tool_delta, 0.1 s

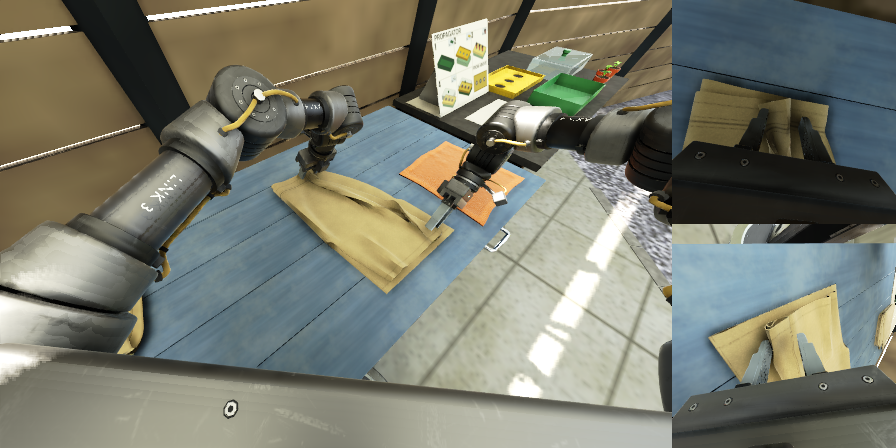R 258 473 365, -50 74 -44, -58 -67 -46, 37. L -91 480 593, -35 88 32, 77 7 63, 43. Base. Head 5 52. Camera 1312, 0 79 62, 100 0 0

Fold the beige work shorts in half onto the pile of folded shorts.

R500505492500500500509 L500501499500500500511 B500500500
